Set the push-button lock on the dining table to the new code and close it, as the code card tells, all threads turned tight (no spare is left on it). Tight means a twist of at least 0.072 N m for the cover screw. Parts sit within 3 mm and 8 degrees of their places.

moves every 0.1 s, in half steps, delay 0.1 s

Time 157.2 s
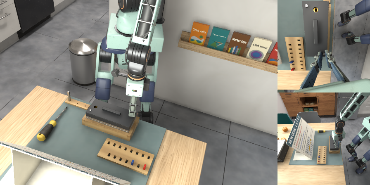C543 R513690428500600499484500599014e521548479

R500500500500382500500
R500500498500382500500
R500500498500380500500
R500502500502380500500
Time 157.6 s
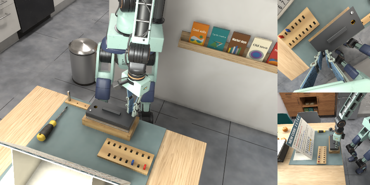C543 R513690427500600499413500549014e512547478

R500500500502380500500
R500500500500382500500
R500500500500382498500
R500502502500380500500
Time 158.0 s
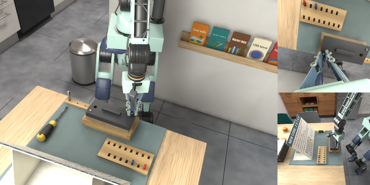C543 R513690427500600499407500463014e503547477

R500502500500382500500
R502500500500382500500
R500500500500382500500
R500502500500380500500
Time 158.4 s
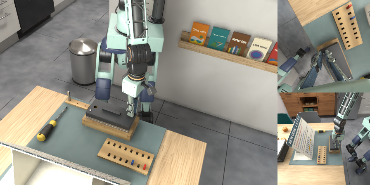C543 R513690427501600499470499405014e495549476

R500502500500380500500
R500500500500380500500
R500500502500382500500
R500502502500382500500
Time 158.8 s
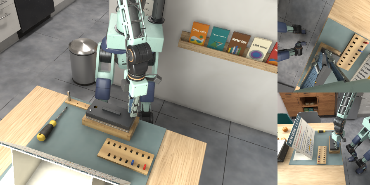C543 R514690427501600500556499417014e486551475

R500500500500388500500e450520495
R500500500500432500500
R500500498500476500500
hold
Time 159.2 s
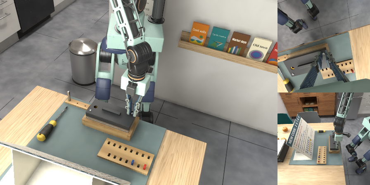C543 R513690428501600500595499468014e479554475

hold
R500500502500502500485
hold
R500500500
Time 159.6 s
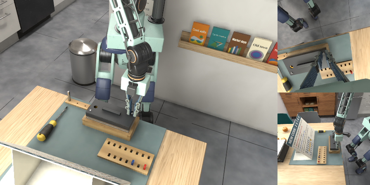C543 R514690428501600500595499468008e479554475

hold
hold
hold
R500500500500508500500
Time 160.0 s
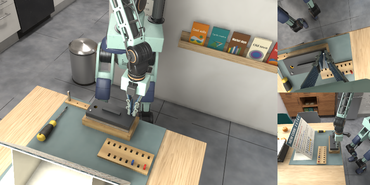C543 R514690428501600500595499468007e479554475

R500500500500550500500
R502502500500594500500
R502502500500614500500
R502502500500618500500
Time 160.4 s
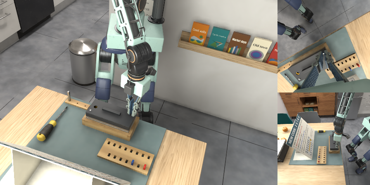C543 R513690428501600500570499429007e485551475

R502502498500620500500
R500502498500620500500
R500502498500620500500
R500502498500618500500
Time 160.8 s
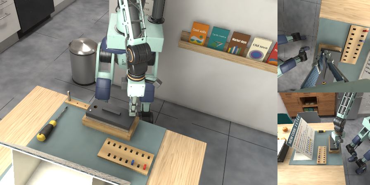C543 R513691428501600500488500401007e494549476

R500502498500620500500
R500502498500620500500
R500502498500620500500
R500502498500620500500
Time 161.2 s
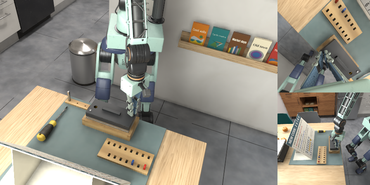C543 R513691428501600500416501446007e503548477

R500502498500622500500
R500502498500622500500
R500502498500618500500
R500502498500618500500
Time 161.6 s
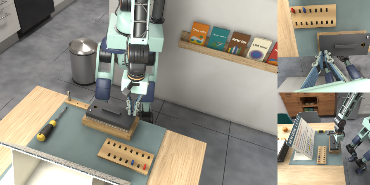C543 R513691428501600499406501533007e511548477

R498502498500620500500
R498502498500620500500
R498502498500620500500
R500502500500620502500
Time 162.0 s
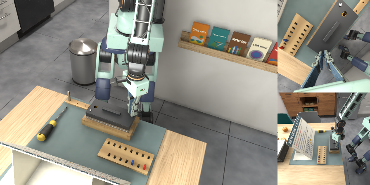C543 R513691428501600499466501594007e520548478

R500502500502620502500
R500502500500620500500
R500502500500620500500
R500502500500610500500
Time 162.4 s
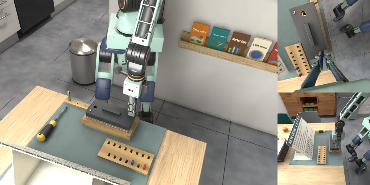C543 R513691428501600499552500585007e529551479

R500502500500570502500
hold
R500500500500504500500
hold
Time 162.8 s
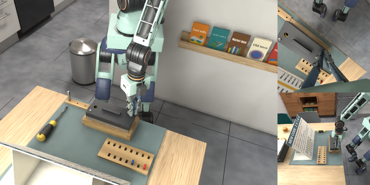C543 R513691428500600499583500556007e533552479

hold
R500498500
R500496500502500500510
R500496500502500500507
hold
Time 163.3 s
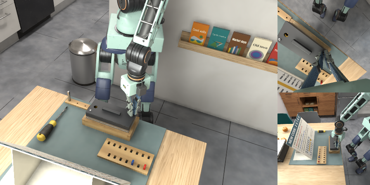C543 R513690427500600500583500556014e533552479

hold
R500502502500492500500
R500500502498450500500
R498498500498406500500
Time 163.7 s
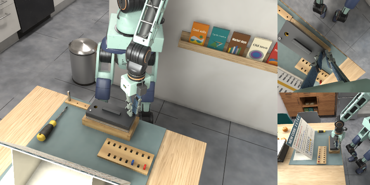C543 R513690428500600500573500568014e531551479

R498498498500386500500
R500500498500382500500
R500500500500380500500
R500500500500380500500
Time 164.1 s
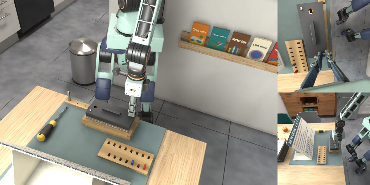C543 R513690428500600499494501600014e522549479

R500500500500382500500
R500500498500382500500
R500500498500380500500
R500500500502382500500
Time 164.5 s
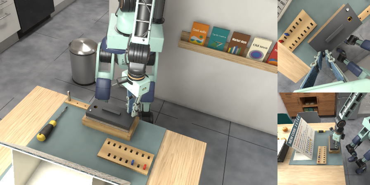C543 R513690427500600499413500549014e514547478

R500500500502382500500
R500502500500382500500
R500502500500382498500
R500502500500382500500
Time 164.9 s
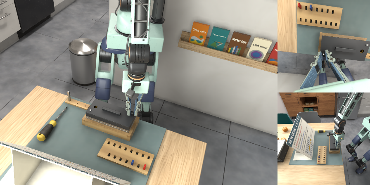C543 R513690427500600499403500474014e505547477

R500500500500380500500
R502500502500380500500
R500500500500380500500
R500502500500382500500
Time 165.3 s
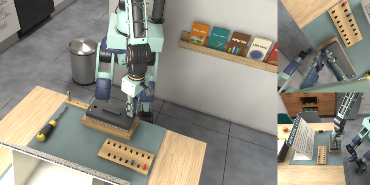C543 R513690428500600499460500408014e497548476

R502502500500382500500
R500500500500380500500
R500500500500380500500
R500502500500382500500
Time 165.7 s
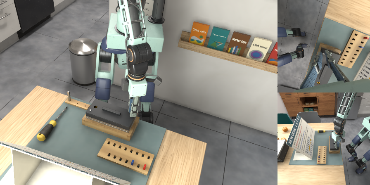C543 R514690427501600499547499412014e488550475

R500502502500382500500
R500500500500390500500
R500500500500432500500
R500502500500476500500
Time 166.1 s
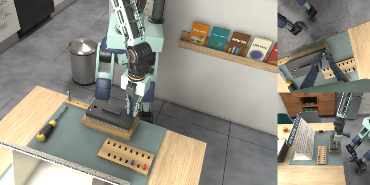C543 R514690427501600500594499466014e480553475

hold
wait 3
R500500500500500500493
R500500500500500500493
R500500500500500500493
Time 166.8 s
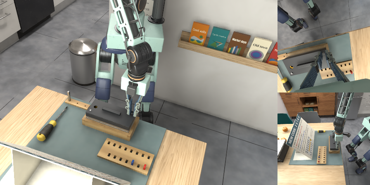C543 R514690428501600500595499468010e480553475

hold
hold
hold
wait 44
R500500500500526500500
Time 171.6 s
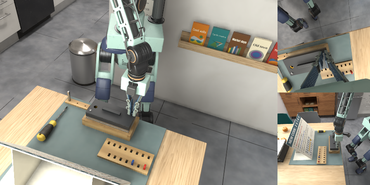C543 R514690428501600500595499468007e480553475

R500502500500574500500
R500502500500608500500
R502502500500620500500
R502502500500618500500
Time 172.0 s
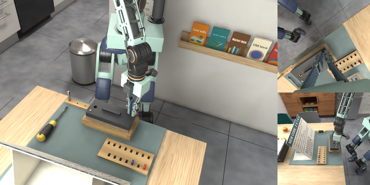C543 R513691428501600500562499421007e487551475

R500502498500620500500
R500502498500620500500
R500502498500620500500
R500502498500620500500
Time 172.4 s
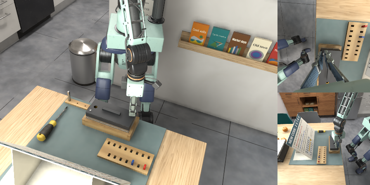C543 R513691428501600500477500403007e496549476

R500502498500620500500
R500502498500620502500
R500502498500620502500
R500502498500618500500
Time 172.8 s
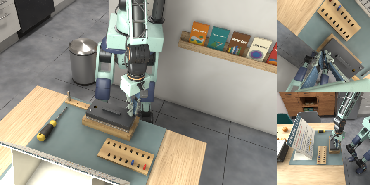C543 R513691428501600500410501457007e505548477

R500502498500618500500
R500502498500618500500
R500502498500620502500
R498502498500622502500
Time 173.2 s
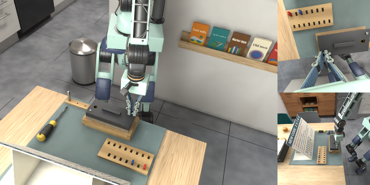C543 R513691428501600500409501542007e513548477

R498502500500622500500
R498502500498620500500
R500502500500618502500
R502502502500620502500
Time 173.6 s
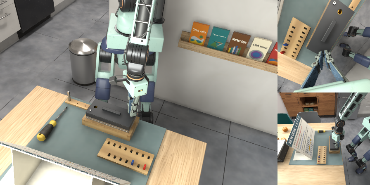C543 R513691427501600499477501597008e522549478

R502502500500620500500
R500502500500620500500
R500502500500620500500
R500502500500592500500
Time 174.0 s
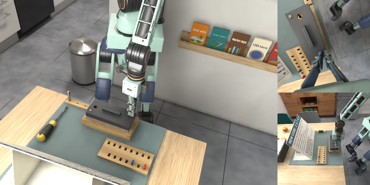C543 R513691428500600500561500579008e531551479

R500502500500544500500
hold
hold
R500498500502500502500
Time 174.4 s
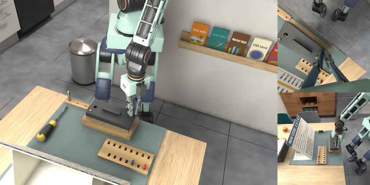C543 R513691427500600499583500556007e533552479

R500496502502500502507
hold
hold
hold
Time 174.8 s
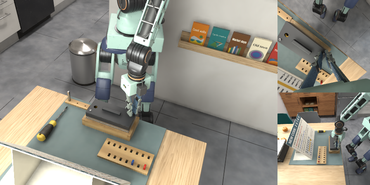C543 R513690428500600500583500556014e534552479

R500498500
R498482500500498500500
R492464502498490498500
R460460515498462498500
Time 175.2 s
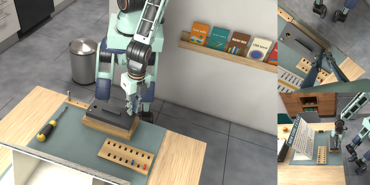C543 R513686428500600500581500559014e533550482

R423468530500432500500
R396484540502412502500
R384494542502404502500
R381500545500400500500
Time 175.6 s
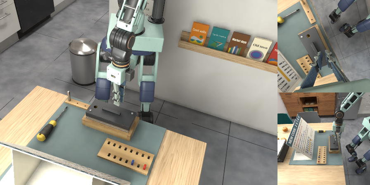C543 R492682436500600500533500594014e516543485

R379500547500398500500
R381500547500400500500
R381500545500400502500
R377502546500400502500
